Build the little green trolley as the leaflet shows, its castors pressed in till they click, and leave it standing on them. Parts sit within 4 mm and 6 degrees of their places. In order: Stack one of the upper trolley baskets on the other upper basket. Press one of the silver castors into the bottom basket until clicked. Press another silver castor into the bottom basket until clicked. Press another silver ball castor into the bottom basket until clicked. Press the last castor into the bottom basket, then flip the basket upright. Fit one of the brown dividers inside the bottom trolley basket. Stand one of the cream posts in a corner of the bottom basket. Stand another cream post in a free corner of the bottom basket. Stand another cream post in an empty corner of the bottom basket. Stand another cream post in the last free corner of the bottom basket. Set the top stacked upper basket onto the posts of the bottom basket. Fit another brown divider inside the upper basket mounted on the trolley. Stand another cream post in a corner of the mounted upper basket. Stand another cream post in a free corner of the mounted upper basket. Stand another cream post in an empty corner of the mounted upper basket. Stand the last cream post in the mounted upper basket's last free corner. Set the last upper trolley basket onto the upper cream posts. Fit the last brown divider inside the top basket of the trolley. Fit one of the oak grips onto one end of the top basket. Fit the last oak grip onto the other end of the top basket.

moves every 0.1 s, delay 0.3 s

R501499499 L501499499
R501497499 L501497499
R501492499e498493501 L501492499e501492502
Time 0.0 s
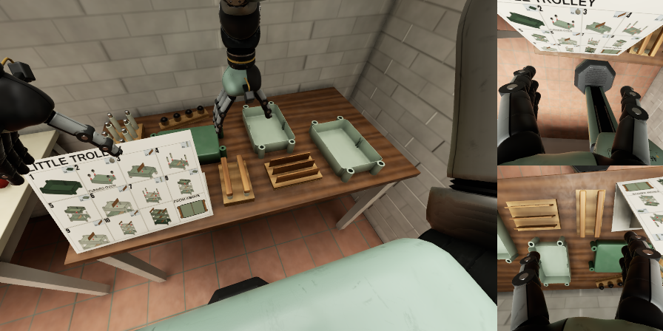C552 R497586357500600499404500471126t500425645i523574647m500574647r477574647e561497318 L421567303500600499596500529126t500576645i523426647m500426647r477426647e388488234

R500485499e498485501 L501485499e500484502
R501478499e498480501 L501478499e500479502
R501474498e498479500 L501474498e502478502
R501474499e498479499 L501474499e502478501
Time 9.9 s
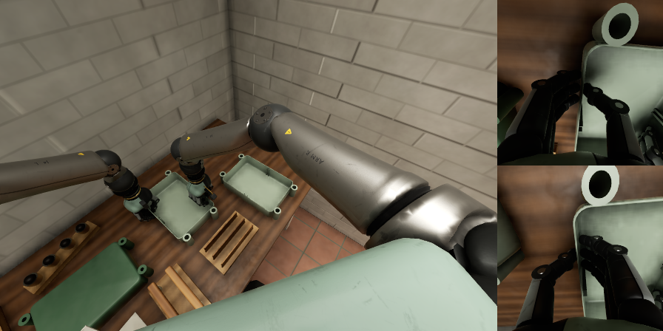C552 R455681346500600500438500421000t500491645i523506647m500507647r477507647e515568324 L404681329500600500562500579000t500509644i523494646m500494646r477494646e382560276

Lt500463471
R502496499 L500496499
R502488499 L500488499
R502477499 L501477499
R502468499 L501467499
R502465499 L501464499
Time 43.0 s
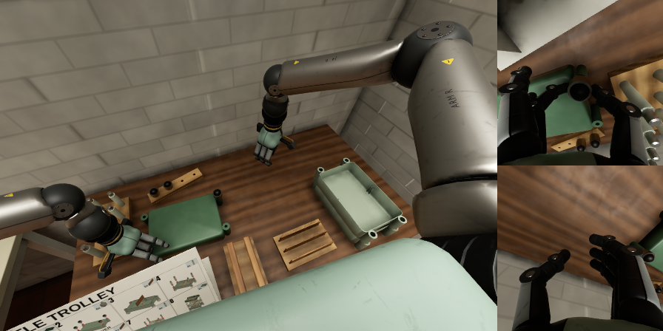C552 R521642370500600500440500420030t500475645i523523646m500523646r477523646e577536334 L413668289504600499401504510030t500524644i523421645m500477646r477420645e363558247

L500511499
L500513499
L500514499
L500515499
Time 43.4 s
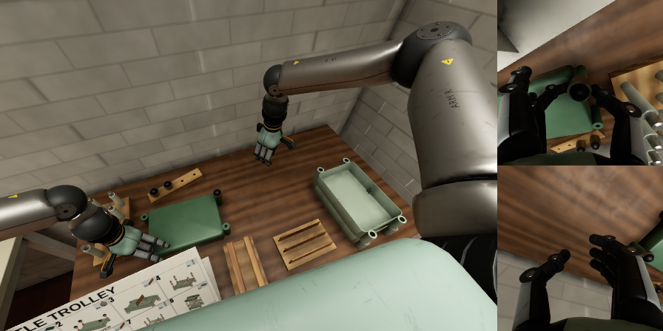C552 R521642371500600500440500420030t500475645i523523646m500523646r477523646e576537334 L413668290504600500401504510030t500524643i523421645m500476645r477420645e363558248

hold
hold
L501509499
L501503499
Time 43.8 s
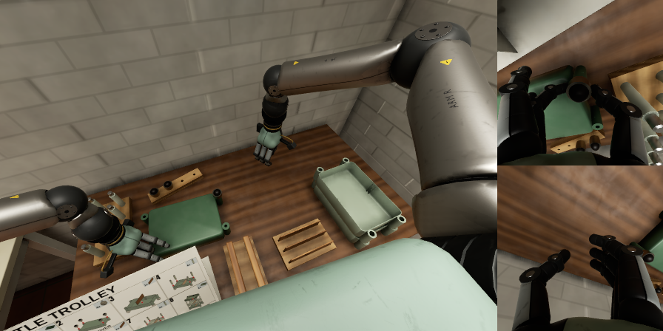C552 R520642371500600500440500420030t500475645i523523646m500523646r477523646e576537335 L412669290504600500401504510030t500522642i523421645m500475645r477420645e363559248

L502499499
L502495499e500495502
L502492499e501493503
L501490499
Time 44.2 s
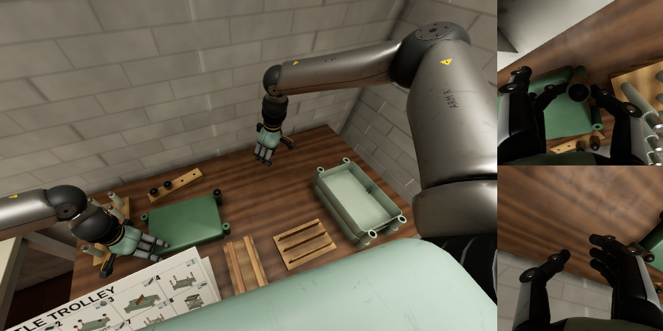C552 R521642371500600500440500420030t500475645i523523646m500523646r477523646e577537334 L413668289504600499401504509030t500523642i523421645m500476645r477420645e363558247

L501492499
hold
hold
hold
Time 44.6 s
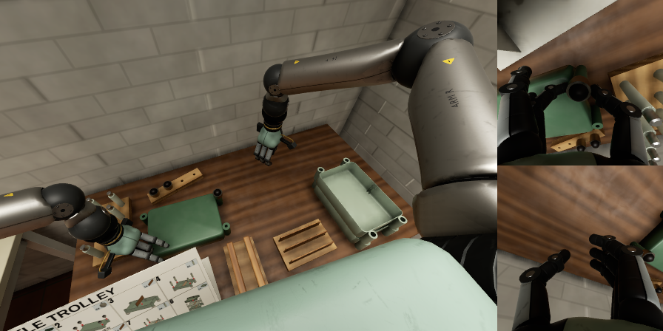C552 R521642370500600500440500420030t500475645i523523646m500523646r477523646e577536333 L413666289504600499401504509030t500523642i523421645m500475645r477420645e363556247

L500503499t500478491m500536484
L500508499t500500499m500501500
L501506499t500501500m500500501
Lm500499500
Lt500499500
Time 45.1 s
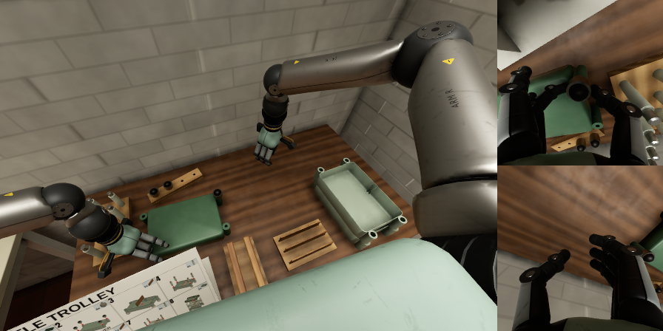C552 R521642370500600500440500420030t500475645i523523646m500523646r477523646e577536334 L413667289504600499401504510031t500524643i523421645m500475646r477420645e363557247

Lt500499500m500500499
Lt500504500i500498499m500496500r500499499
L501498500t500509501i500488493m500492500r500488493
L501489500t500511501i500483489r500484490
L501481504t500507501i500483489m500496500r500485490
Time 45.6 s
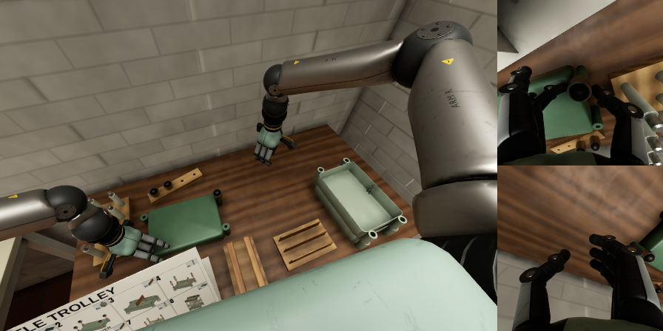C552 R521642370500600500440500420030t500475645i523523646m500523646r477523646e577536334 L413668289504600499401504509037t500527643i523421645m500472646r477420645e363557247

L501486520500500501500t500503501i500488491r500488491
L501494537500501501500i500493494r500492494
L501500546500501501500i500497497r500495496
L502502548r500497498e521499538
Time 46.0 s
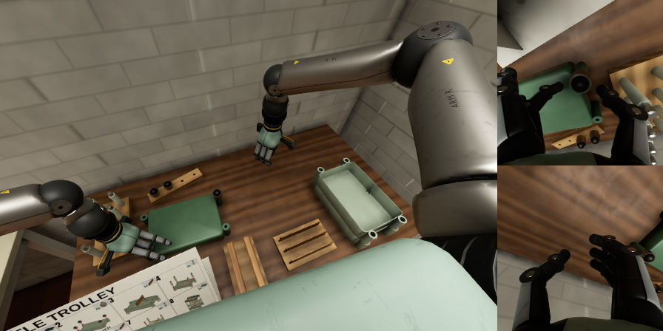C552 R521642370500600500440500420030t500475645i523523646m500523646r477523646e577536334 L414663296504600499401504510052t500536644i523401632m500466646r477402633e364555250

L502502548501501501500
L501501548501501502500
L501502547
L502502548
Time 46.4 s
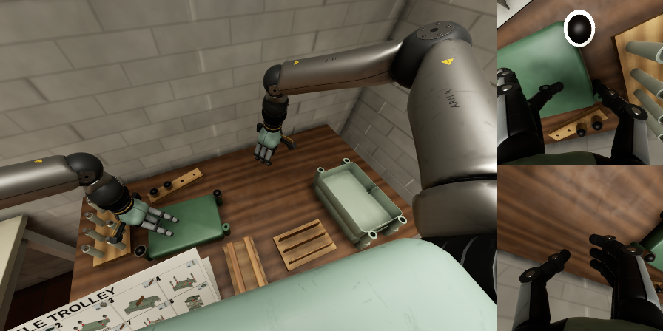C552 R521643370500600500440500420030t500475645i523523646m500523646r477523646e577537333 L414664314503600499401503511052t500536645i523402633m500466646r477398629e372555264

L502502549501501501500
L501501547
L501501546501501501500e538504532
L501501542
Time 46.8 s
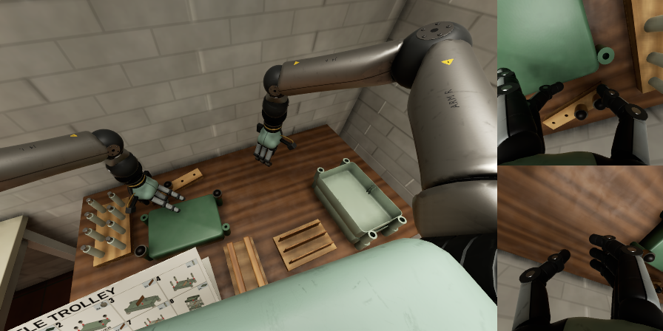C552 R521643370500600500440500420030t500475645i523523646m500523646r477523646e577537333 L414666336501600499401501512052t500536645i523401633m500466646r477397629e384557278

L500500534
L500500525501500501500
L500500513
hold
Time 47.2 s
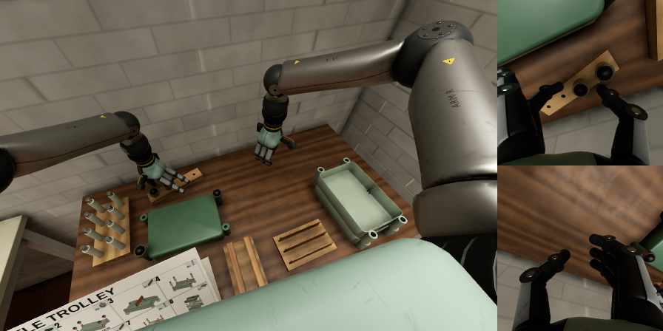C553 R521642370500600500440500420030t500475645i523523646m500523646r477523646e577536333 L414666354501600499401501513052t500536645i523401633m500466646r477397629e399559290

hold
L499499498
hold
hold
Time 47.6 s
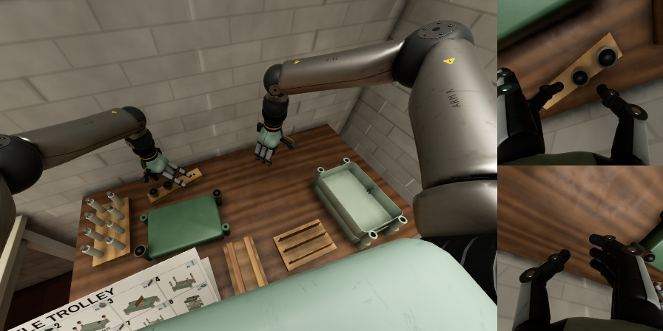C553 R521642370500600500440500420030t500475645i523523646m500523646r477523646e577536333 L414666358500600500401500513052t500536645i523401633m500466646r477397629e403560292

hold
L500499498
hold
L500499498
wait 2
L501511499i500496496
L501522499t500493499i500497497m500510499r500502501
L501524499t500499500i500496496m500501500r500500499
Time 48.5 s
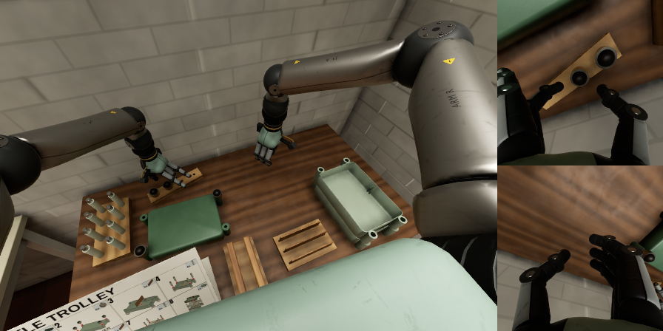C553 R521642370500600500440500420030t500475645i523523646m500523646r477523646e577536333 L414666358500600500401500513052t500536645i523401633m500466646r477397629e403560292

L500520499t500495499i500496497m500507499r500501500
L500511498t500501501m500497501r500498499
Lr500499500
Li500498498r500499500
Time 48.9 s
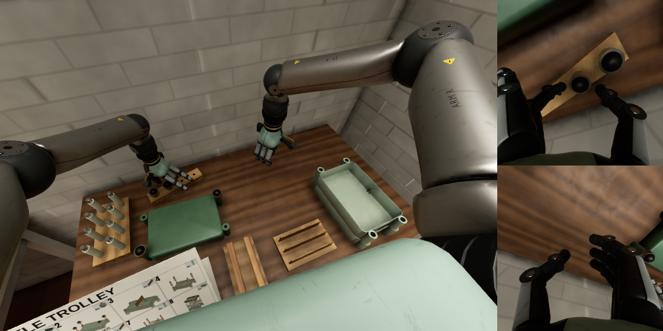C553 R521642370500600500440500420030t500475645i523523646m500523646r477523646e577536333 L415675358500600500401500513045t500533644i523402633m500470646r477399630e407567293

L500499499
L500499499
Lt500498500m500502500
L500500498t500495500m500505500
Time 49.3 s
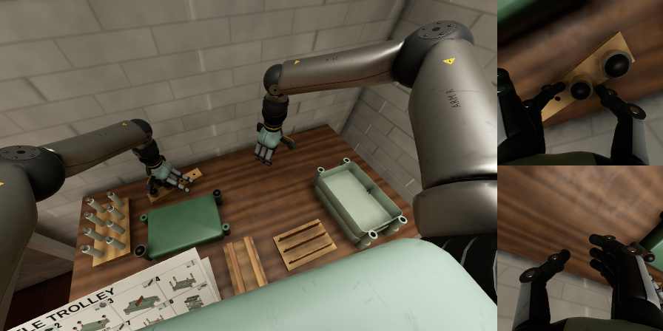C552 R521642370500600500440500420030t500475645i523523646m500523646r477523646e577536333 L415677358500600500401500513048t500534645i523398630m500468647r477398629e407567293

Lt500495500
Lt500495500m500505500
Lt500494500m500505500
Lt500494500m500505500
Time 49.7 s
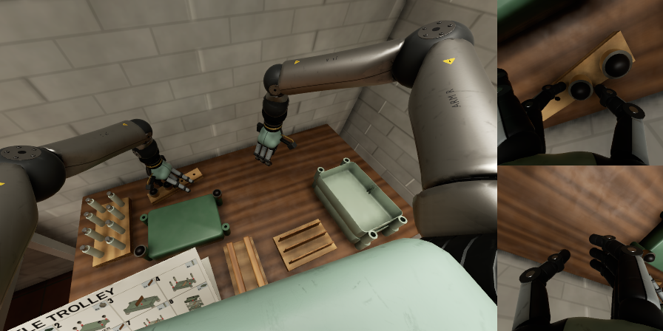C553 R521642370500600500440500420030t500475645i523523646m500523646r477523646e577536333 L415677358500600500401500513041t500531645i523398629m500472647r477398630e407567293

Lt500499500m500501500
Lt500483494i500503502m500526490r500501500
Lt500467484i500506505m500547472r500503503
Lt500457474i500506505m500557455r500506505
L500497499i500506505m500556456r500506505
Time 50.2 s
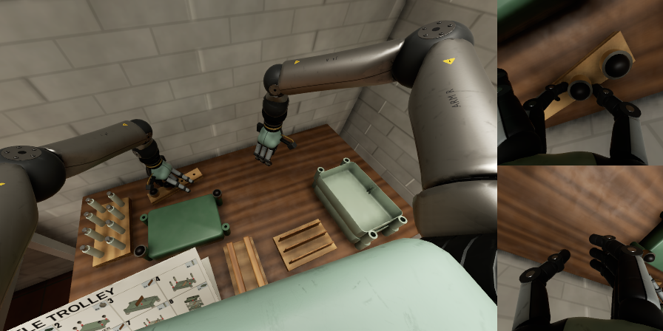C553 R521642370500600500440500420030t500475645i523523646m500523646r477523646e577536333 L415677358500600500401500513035t500527645i523398629m500475647r477398630e407567293

L501486498i500506505m500557455r500507505
L503473497t500459476i500507505r500506504
L510463492500498500500i500507504r500504503
L520460485500497500500i500506504r500505503
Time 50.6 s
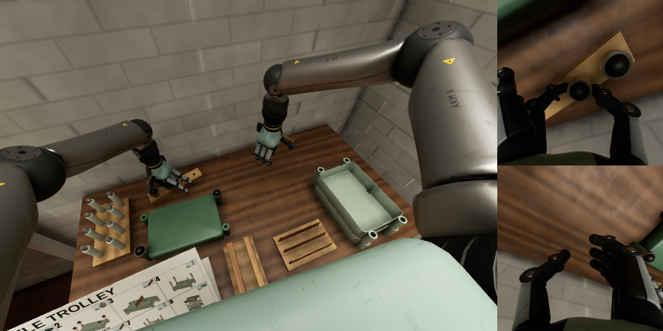C553 R521642370500600500440500420030t500475645i523523646m500523646r477523646e577536333 L415676358500600500401500513030t500524644i523405635m500476646r477405636e406566293

L531469477500496500500i500507504e487479495
L540482472500495500500i500507504r500502501
L543491470499495500500i500504502r500503502
L546493469499494500500i500503501r500503502
